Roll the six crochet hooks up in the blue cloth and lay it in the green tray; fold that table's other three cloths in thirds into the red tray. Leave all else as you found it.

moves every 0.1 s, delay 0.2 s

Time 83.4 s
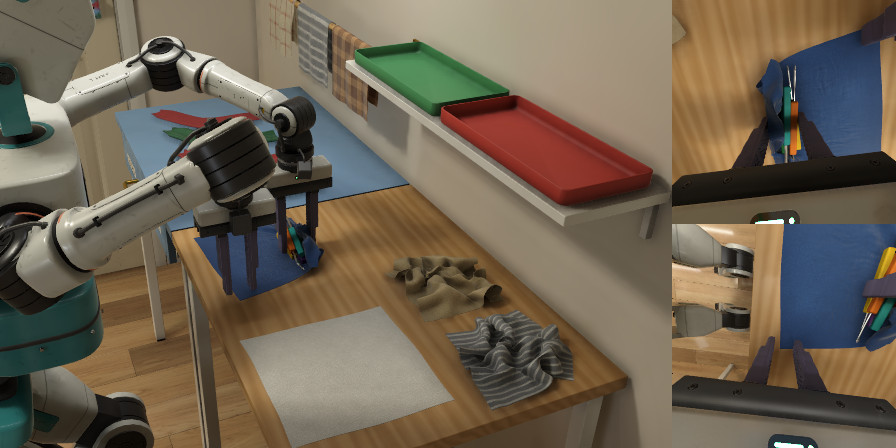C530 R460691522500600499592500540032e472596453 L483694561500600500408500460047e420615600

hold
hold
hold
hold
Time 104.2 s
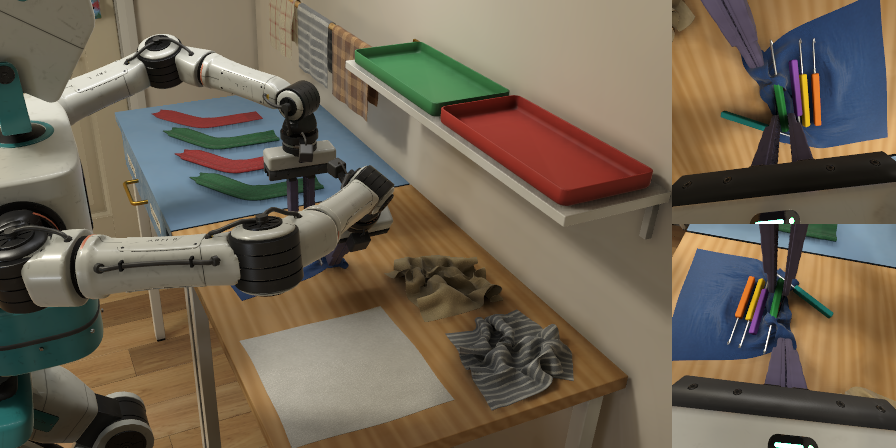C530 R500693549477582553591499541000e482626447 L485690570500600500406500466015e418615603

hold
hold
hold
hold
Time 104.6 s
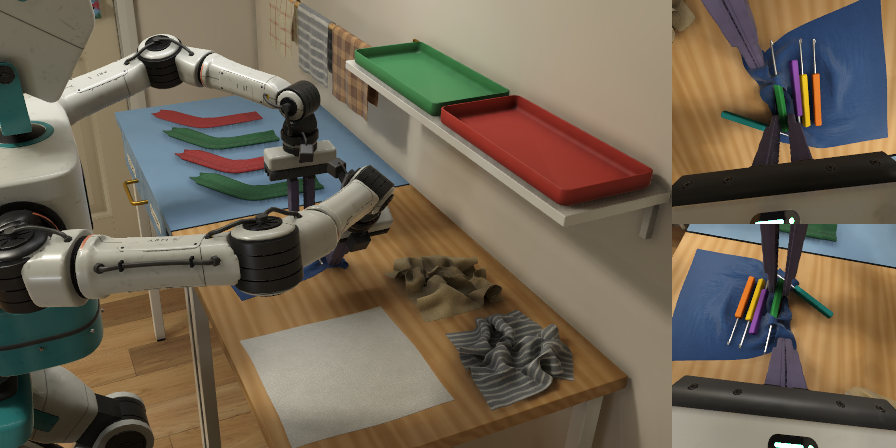C530 R500693549477582553591500541000e482626447 L485689570500600500406500466014e418615603

hold
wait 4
L499500503
L498499505
L498499506
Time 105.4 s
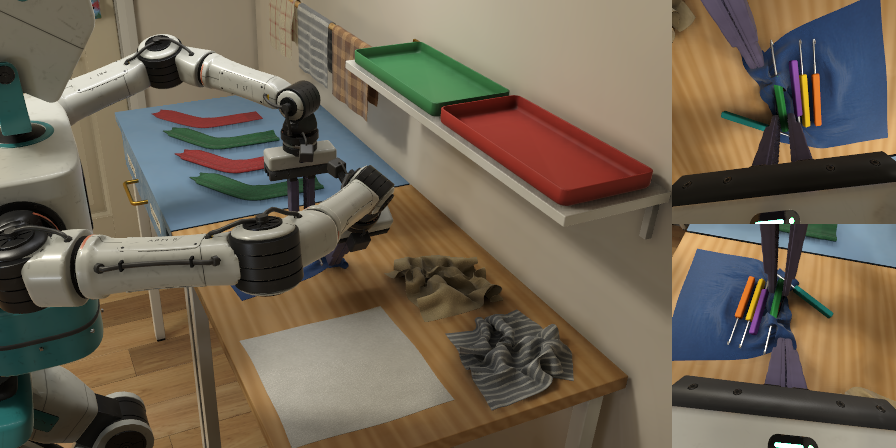C530 R500693549477582553591500541000e482626447 L485690570500600500406500466014e418615604

L498499507
L498498509
L497498510
L497498509
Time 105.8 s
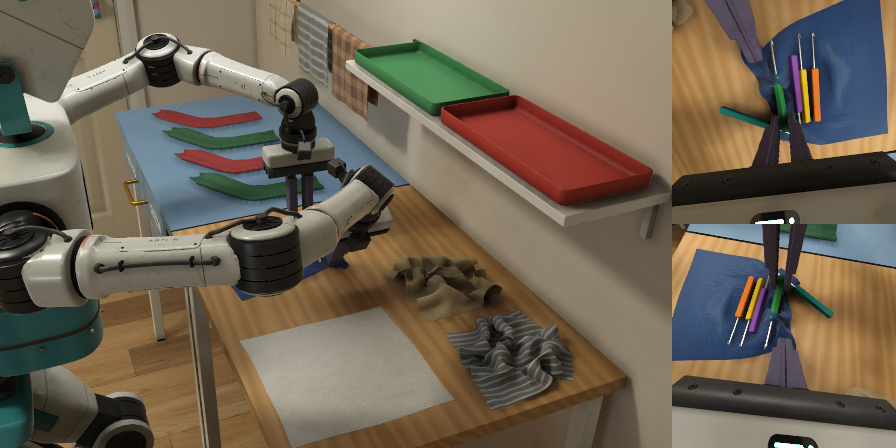C530 R500693549477582553591500541000e482626447 L484689573500600500406500466014e416615606

L497498509
L497498511
R501503498 L496498512e494495505
L496498511
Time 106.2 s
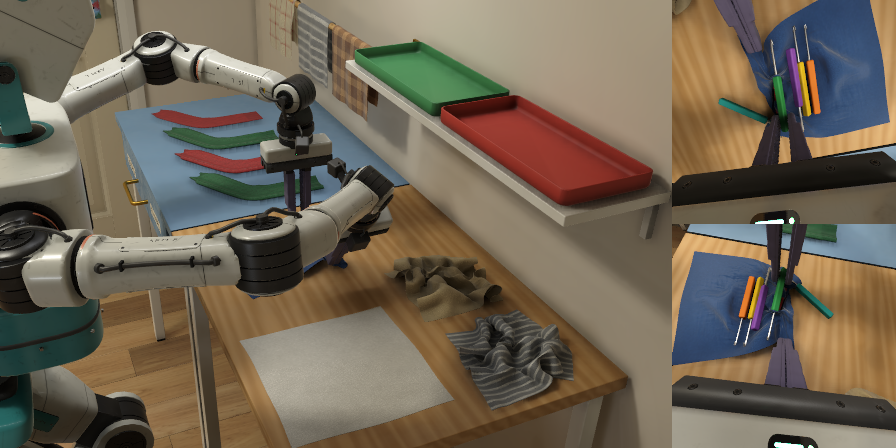C530 R500693549477582553591500541000e482626447 L483688577501600500406501466014e414615608

L496498510
L496498511
L496498511
L497498510
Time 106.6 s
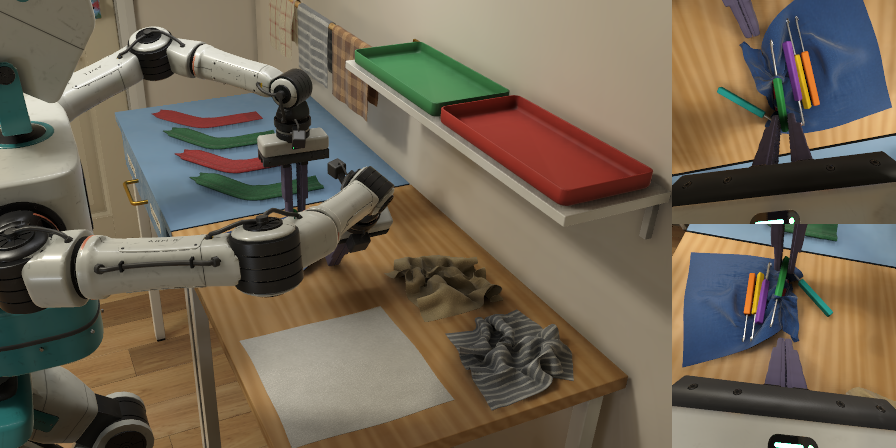C530 R500693549477582553591500541000e482627447 L481687582500600500406500466014e411613611

L497498509
L497499508
L498499506
L499500504
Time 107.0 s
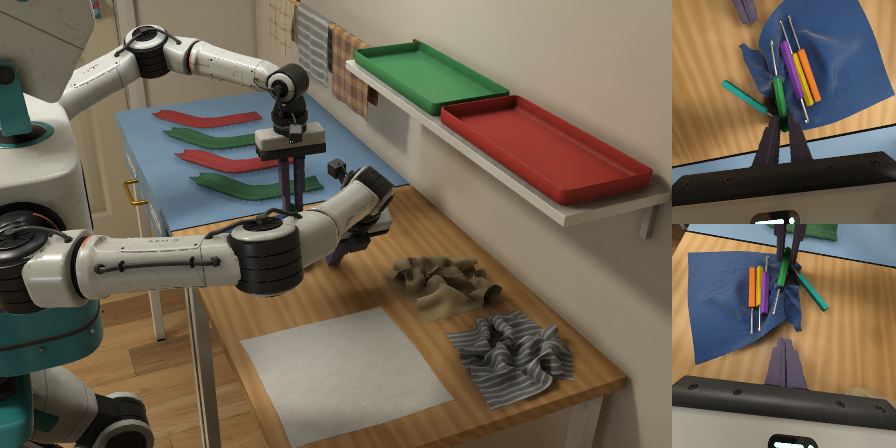C530 R500693549477582553591500541000e482627447 L479687586500600500406500466014e409613613

hold
L500500500
hold
hold
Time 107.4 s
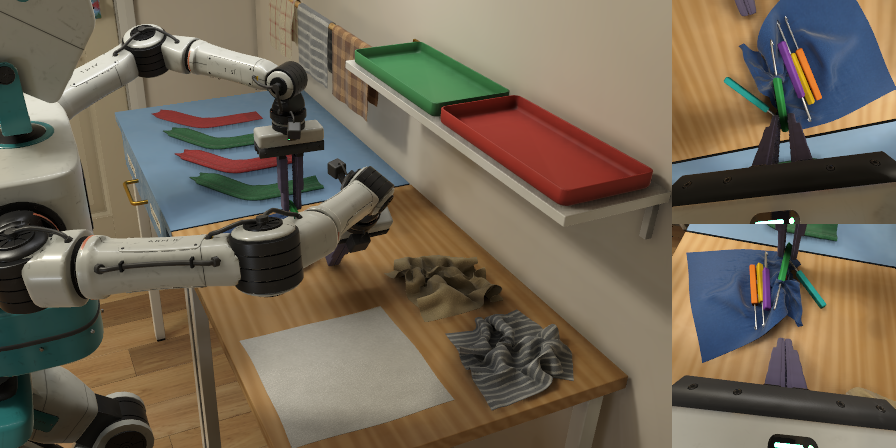C530 R500693549477582553591500541000e482627447 L478686588500600500406500466014e408613614

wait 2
R502496502500500500517
R503489506500500500534
R502485510
R500486513
R498491516
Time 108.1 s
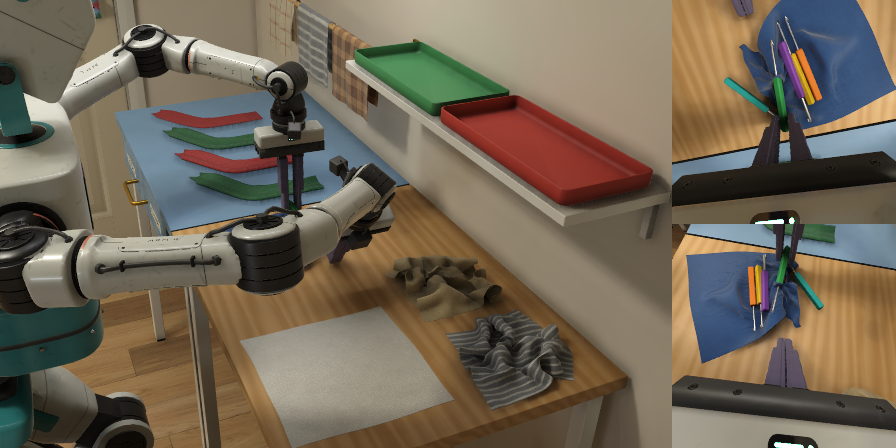C530 R501690551477582553591500541000e482625450 L479686588500600500406500466014e408613614

R495497519
R494500521
R493501522
R494501520
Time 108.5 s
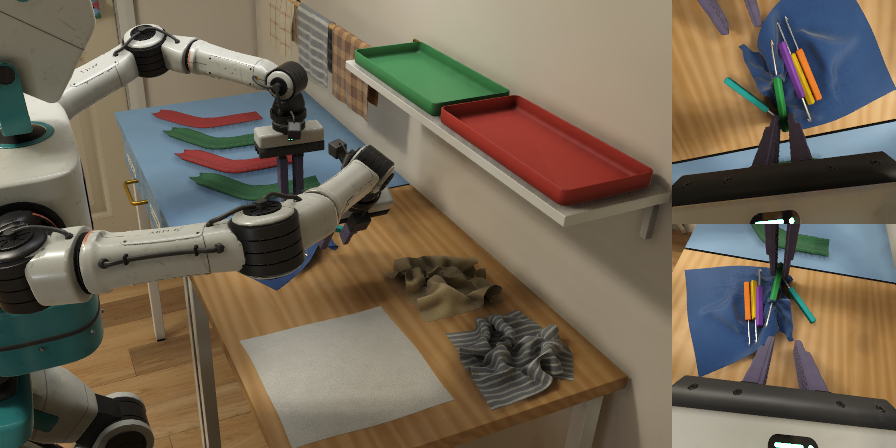C530 R499687558477582552591500541034e481625457 L479686588500600500406500466014e408613614

R495502516
R497504510
R498506504
R499508502
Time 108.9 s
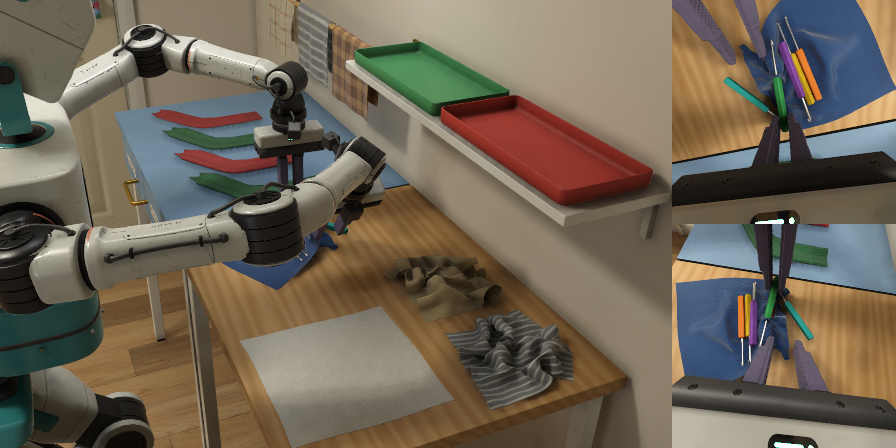C530 R496688566477582552591500541034e480625463 L479686588500600500406500466014e408613614

R500510501
R500509501
R499507501500500500466
R498504500
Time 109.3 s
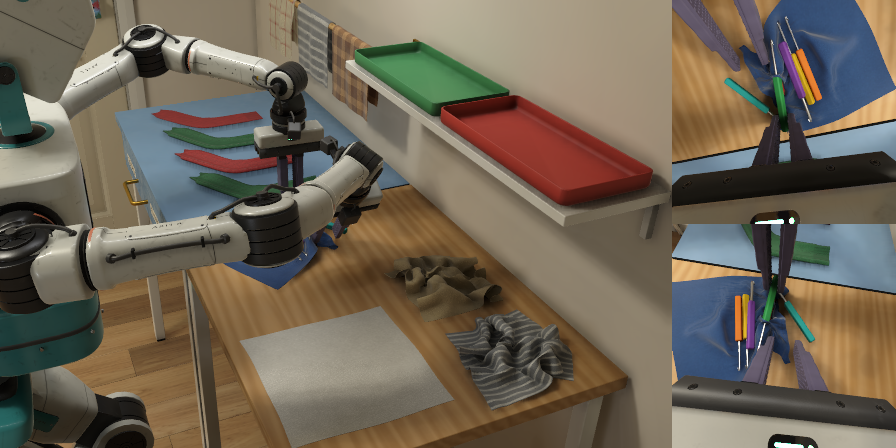C530 R496691567477582553591500541034e481627464 L479686588500600500406500466014e408613614

R497502499
R498501498
hold
hold
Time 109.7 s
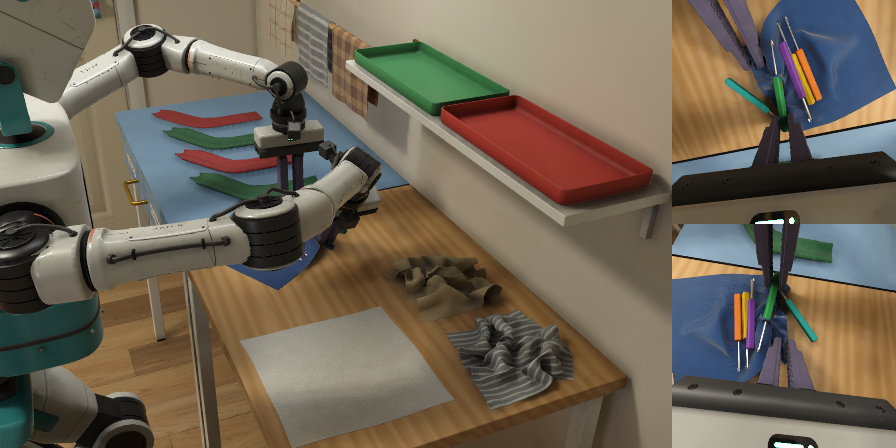C530 R495693567477582553591500541002e481628463 L479686588500600500406500466014e408613614

hold
hold
hold
hold
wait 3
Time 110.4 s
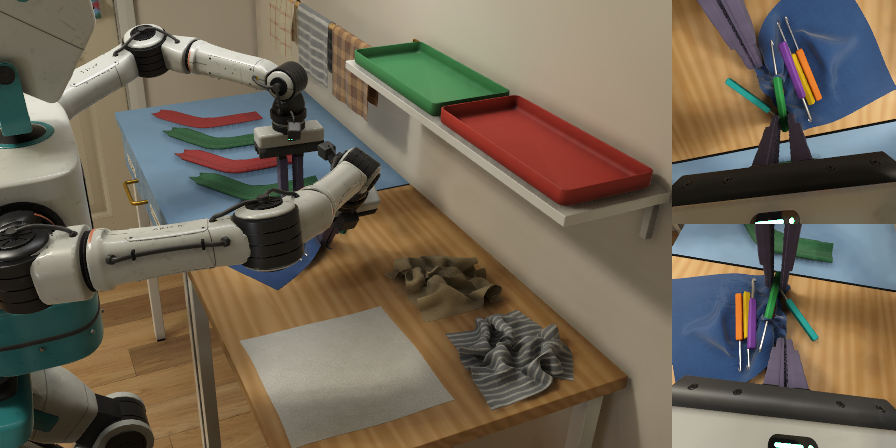C530 R495693567477582553591500541002e481628463 L479686588500600500406500466014e408613614

hold
hold
hold
hold
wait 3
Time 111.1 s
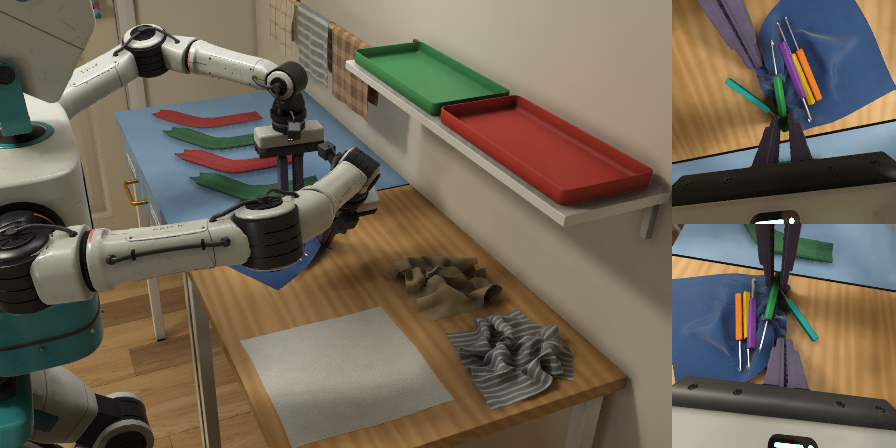C530 R495693567477582553591500541002e481628463 L479686588500600500406500466014e408613614

hold
hold
hold
hold
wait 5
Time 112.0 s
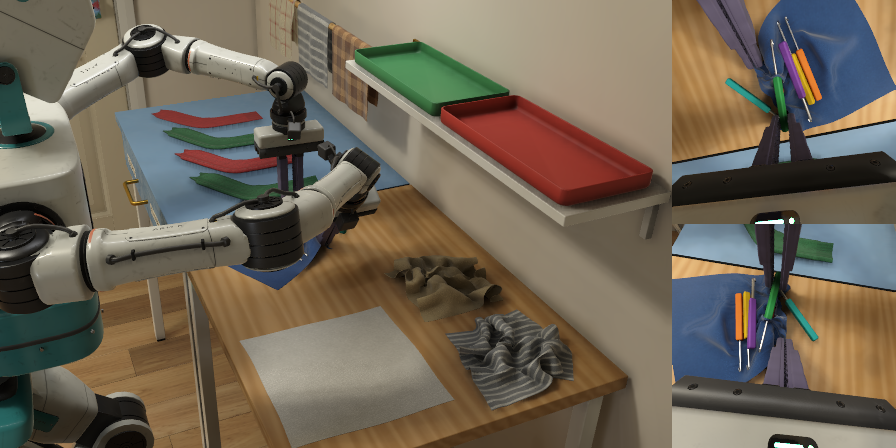C530 R495693567477582553591500541002e481628463 L479686588500600500406500466014e408613614

hold
hold
hold
hold
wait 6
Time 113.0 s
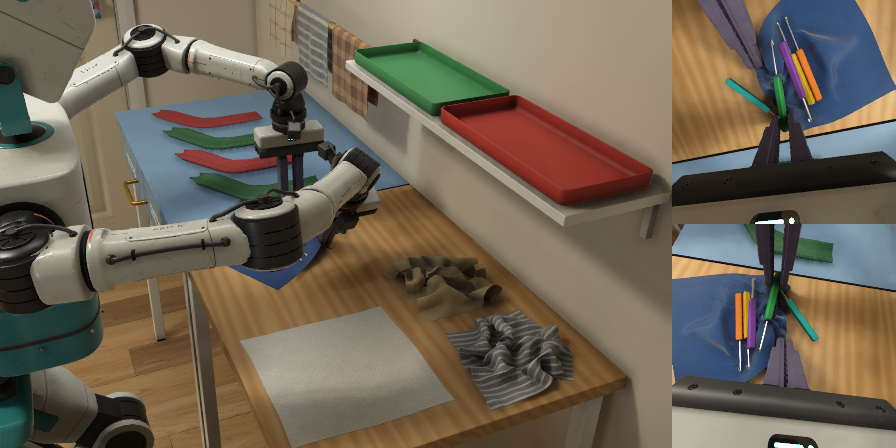C530 R495693567477582553591500541002e481628463 L479686588500600500406500466014e408613614

hold
R500500499
R500499497
R501498495
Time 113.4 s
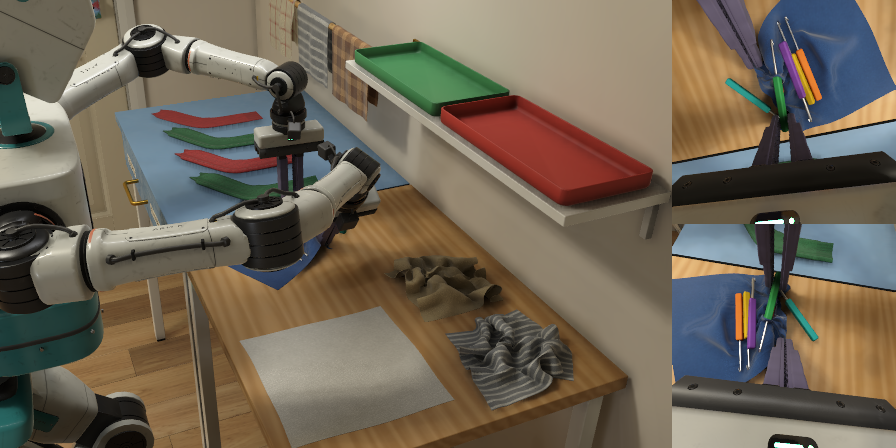C530 R495693567477582553591500541002e481628463 L479686588500600500406500466014e408613614

R501498495e500494496
R501497495
R501497495
R501498495
